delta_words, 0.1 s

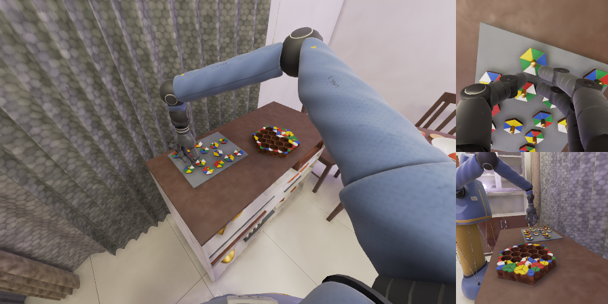R -200 581 581, 0 100 0, -80 0 59, 16, tips 0 -19 176, 15 19 178, -15 18 178. Base. Head -10 42. Camera 662, 0 67 74, 100 0 0

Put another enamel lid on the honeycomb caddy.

R left 5 down 13 near 2 ccw 1 tipleft 1 close 1t500501500i500501500m500500500
